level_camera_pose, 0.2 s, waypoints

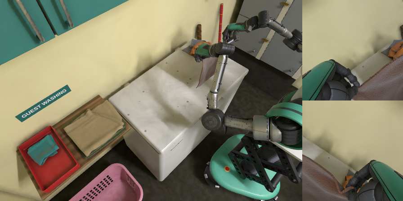R 413 761 931, -19 98 0, -71 -13 69, 0, tips 14 41 123, 22 53 126, 4 55 125, -12 48 121, -28 50 109. L 256 760 793, 3 98 19, 60 13 -79, 0, tips 17 -49 121, 24 -57 125, 4 -48 125, -13 -47 122, -28 -49 110. Base. Camera 1906, -3 83 56, 100 4 0
R603690483481598500429487569000t500500500i500500500m500500500r500500500l500500500 L564690448503598519560513421000t500500500i500500500m500500500r500500500l500500500 B500500500

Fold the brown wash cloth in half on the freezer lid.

R603690483481598500429486569000t503518493i498487494m500494498 Lt504470480i495522489m502512493l500499500
